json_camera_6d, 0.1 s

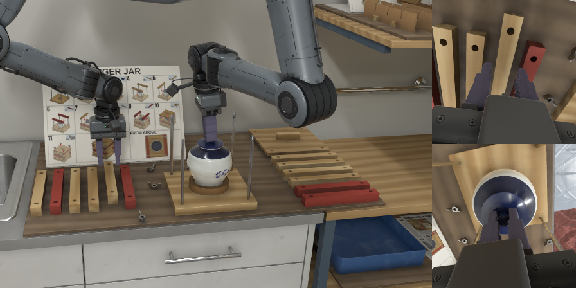R -15 -23 1367, 6 91 40, 23 38 -90, 16. L -300 43 1462, -4 93 38, 97 -5 23, 36. Base. Camera 680, 4 -92 -38
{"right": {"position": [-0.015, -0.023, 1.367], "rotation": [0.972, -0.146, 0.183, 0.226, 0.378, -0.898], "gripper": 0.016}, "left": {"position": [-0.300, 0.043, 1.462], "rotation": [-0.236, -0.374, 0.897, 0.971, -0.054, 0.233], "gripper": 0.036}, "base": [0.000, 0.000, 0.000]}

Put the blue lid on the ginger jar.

{"right": {"position": [-0.015, -0.023, 1.368], "rotation": [0.972, -0.146, 0.183, 0.226, 0.379, -0.897], "gripper": 0.000}, "left": {"position": [-0.301, 0.065, 1.470], "rotation": [-0.243, -0.374, 0.895, 0.969, -0.056, 0.239], "gripper": 0.036}, "base": [0.000, 0.000, 0.000]}
